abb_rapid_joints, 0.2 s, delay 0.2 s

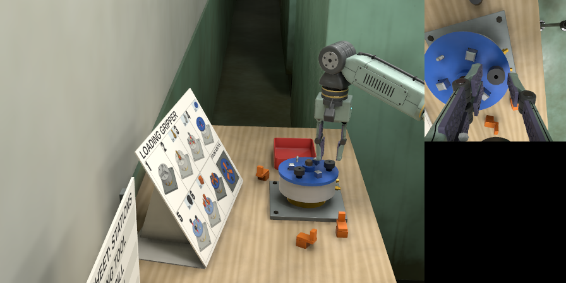R joints -98 109 65 107 -117 -106 69, 547 261 1007, 0 -1 -100, -100 -6 0, 34. Torso joints 587. Base. Camera 291 1678 1656, 34 -85 -40, -93 -38 0
MoveAbsJ [-97.7,109.2,65.3,107.3,-117.1,-106.3,68.6], vmax, fine, tool0;
g_MoveTo 34.2;
Set_torso [586.6];
Set_base [0.0,0.0,0.0];

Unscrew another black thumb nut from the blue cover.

MoveAbsJ [-98.2,109.6,65.8,107.5,-117.1,-105.7,70.1], vmax, fine, tool0;
Set_base [-0.1,0.2,0.0];
